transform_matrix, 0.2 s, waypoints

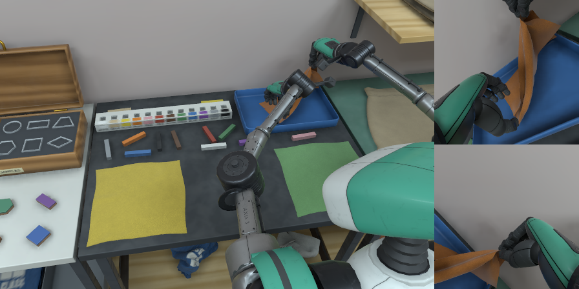R 855 -168 952, 44 -1 -90, 88 23 42, 0, tips 15 39 125, 21 50 125, 5 46 125, -12 47 122, -28 49 110. L 757 -36 857, 8 0 -100, -100 -1 -8, 48, tips 15 -15 124, 21 -78 126, 4 -79 125, -13 -78 122, -28 -81 109. Base. Camera -73 355 1593, 68 -14 -72, -20 -98 1
right matrix: -0.205 0.876 0.437 0.855 0.972 0.233 -0.012 -0.168 -0.113 0.423 -0.899 0.952; gripper: 0.000; thumb: 0.015 0.039 0.125; index: 0.021 0.050 0.125; middle: 0.005 0.046 0.125; ring: -0.012 0.047 0.122; little: -0.028 0.049 0.110
left matrix: 0.010 -0.996 0.084 0.757 -1.000 -0.010 0.002 -0.036 -0.001 -0.084 -0.996 0.857; gripper: 0.048; thumb: 0.015 -0.015 0.124; index: 0.021 -0.078 0.126; middle: 0.004 -0.079 0.125; ring: -0.013 -0.078 0.122; little: -0.028 -0.081 0.109
base: 0.000 0.000 0.000

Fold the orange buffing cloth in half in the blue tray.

right matrix: -0.205 0.875 0.438 0.855 0.972 0.233 -0.012 -0.168 -0.113 0.423 -0.899 0.952; thumb: 0.020 0.079 0.104; index: 0.018 0.027 0.114; middle: 0.005 0.038 0.120
left matrix: 0.027 -0.998 0.056 0.753 -1.000 -0.027 0.004 -0.041 -0.002 -0.056 -0.998 0.844; index: 0.021 -0.078 0.125; little: -0.027 -0.080 0.110
